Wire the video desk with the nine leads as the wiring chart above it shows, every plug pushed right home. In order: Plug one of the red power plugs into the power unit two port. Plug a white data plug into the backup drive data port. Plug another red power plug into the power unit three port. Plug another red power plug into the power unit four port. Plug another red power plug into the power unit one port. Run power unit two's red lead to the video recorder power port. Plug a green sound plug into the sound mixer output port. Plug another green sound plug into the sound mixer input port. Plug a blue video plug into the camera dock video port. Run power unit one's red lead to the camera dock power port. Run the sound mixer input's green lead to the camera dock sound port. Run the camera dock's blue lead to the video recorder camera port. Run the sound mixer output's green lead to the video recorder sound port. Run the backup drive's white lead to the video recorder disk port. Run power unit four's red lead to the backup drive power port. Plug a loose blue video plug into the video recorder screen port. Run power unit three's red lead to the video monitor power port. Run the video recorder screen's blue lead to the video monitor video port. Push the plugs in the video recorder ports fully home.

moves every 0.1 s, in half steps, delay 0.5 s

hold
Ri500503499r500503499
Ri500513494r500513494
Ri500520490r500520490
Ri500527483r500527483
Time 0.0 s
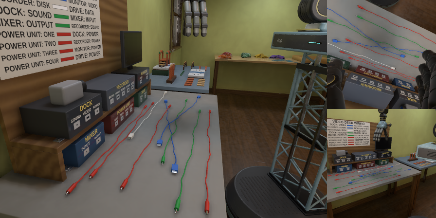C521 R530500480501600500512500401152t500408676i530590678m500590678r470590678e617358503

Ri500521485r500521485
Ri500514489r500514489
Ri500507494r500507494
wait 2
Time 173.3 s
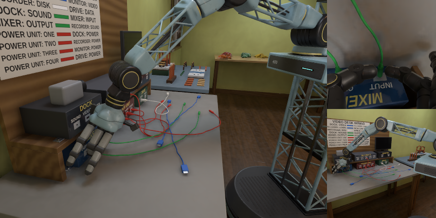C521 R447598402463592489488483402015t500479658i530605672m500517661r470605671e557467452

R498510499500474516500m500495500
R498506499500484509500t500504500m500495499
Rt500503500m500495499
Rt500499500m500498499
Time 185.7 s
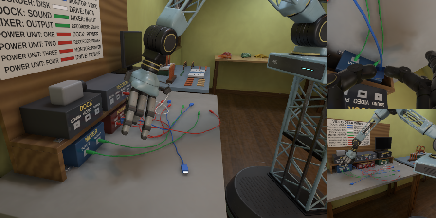C521 R474571408463592485528496404013t500478658i530595676m500515661r470595676e570427464

R441504503502524501500
R443508511502512501500
R465504510
Rt500517490i500498501m500473482r500498501
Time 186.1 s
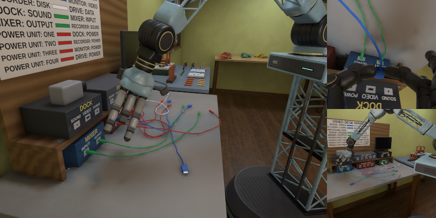C521 R468569405461592498500498400013t500479658i530595676m500515661r470595676e573432450

R500500500t500514492i500494503m500478486r500495502
Rt500511494m500483490r500495502
Rt500510495i500498501m500484491r500498501
Ri500502499r500501499
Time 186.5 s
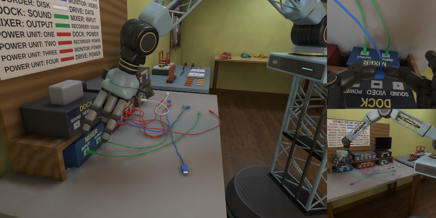C521 R457570407462592504488499401013t500479658i530595676m500515661r470595676e569441447

Ri500503498r500503499
hold
hold
R488498505
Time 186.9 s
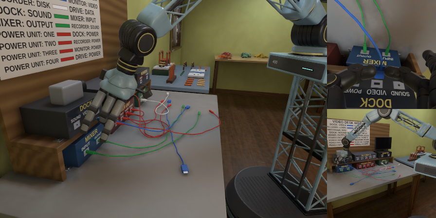C521 R457570406461592504488499401014t500478658i530590678m500515661r470590678e569441447

R473498507i500502500r500501499
R467500509
R471498506
R479498504
R484500504
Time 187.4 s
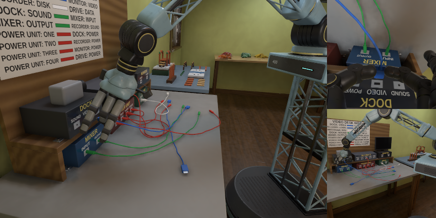C521 R457570406461592504488499401014t500478658i530593677m500515661r470593677e569441447

R484500504
R482498503
R481498505t500512493m500481489
R484502504t500514492m500478487
